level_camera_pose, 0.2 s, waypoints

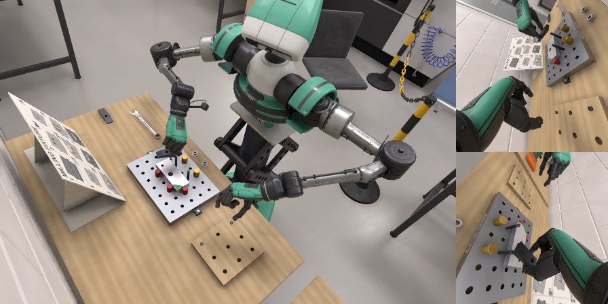R -89 847 717, -39 90 -17, 34 -3 -94, 14, tips 15 26 124, 16 63 125, 6 46 63, -10 43 56, -22 42 51. L 116 820 476, -42 82 -39, 86 22 -46, 32, tips 15 -14 124, 15 -79 125, 6 -44 74, -10 -40 66, -21 -39 60. Base. Camera 970, 11 75 65, 99 -14 0
R478712429461590483534497406014t500500500i500500500m500500500r500500500l500500500 L529705369458582461586522454032t500500500i500500500m500500500r500500500l500500500 B500500500

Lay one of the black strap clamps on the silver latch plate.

R487709424465591478548497413000t501512497i502487496m500499501 Lt500499500
